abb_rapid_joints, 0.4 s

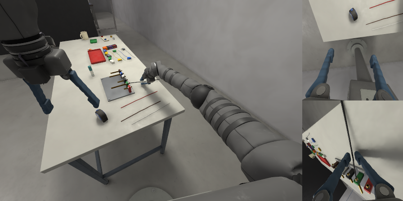R joints 71 10 -69 39 -127 52 -91, 842 -72 885, 58 32 -75, -76 -11 -64, 14. L joints 113 48 -80 123 -109 130 -148, 372 186 1165, 0 0 -100, 0 -100 0, 124. Camera 100 -14 1428, 69 -12 -72, -17 -99 0
T_ROB_R: MoveAbsJ [71.2,9.8,-69.3,39.0,-126.5,52.2,-91.4], vmax, fine, tool0;
T_ROB_R: g_MoveTo 14.2;
T_ROB_L: MoveAbsJ [112.7,48.5,-80.3,122.7,-109.2,129.9,-147.9], vmax, fine, tool0;
T_ROB_L: g_MoveTo 124.0;

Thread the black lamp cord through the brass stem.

T_ROB_R: MoveAbsJ [70.9,9.4,-68.9,38.1,-126.0,51.5,-91.9], vmax, fine, tool0;
T_ROB_R: g_MoveTo 0.2;
